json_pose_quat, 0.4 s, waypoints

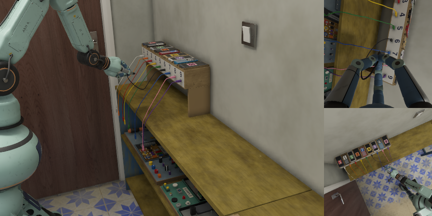R 537 256 977, 79 36 -49, 60 -35 72, 0, tips 0 -6 149, 5 3 148, -8 6 149. Base. Camera 1 -1342 1460, 37 85 -37, 91 -42 -5
{"arm": {"position": [0.537, 0.256, 0.977], "rotation": [0.135, 0.660, 0.555, 0.488], "gripper": 0.000, "thumb": [0.000, -0.006, 0.149], "index": [0.005, 0.003, 0.148], "middle": [-0.008, 0.006, 0.149]}, "base": [0.000, 0.000, 0.000]}

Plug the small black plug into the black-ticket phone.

{"arm": {"position": [0.570, 0.232, 1.002], "rotation": [0.145, 0.722, 0.391, 0.553], "thumb": [0.000, 0.004, 0.144], "index": [-0.004, -0.002, 0.143], "middle": [0.002, -0.002, 0.142]}}
